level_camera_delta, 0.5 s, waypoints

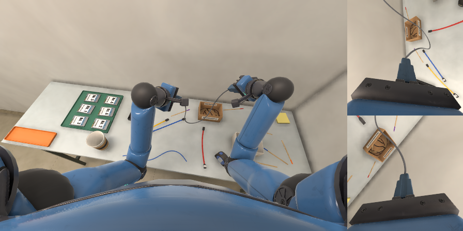R 263 476 428, -20 71 67, -71 -58 40, 0. L 17 478 371, 45 73 52, -34 68 -65, 0. Base. Camera 1596, 0 86 51, 100 0 0

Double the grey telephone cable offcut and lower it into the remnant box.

R500476537508476498500 L593475568521548523500 B500500500
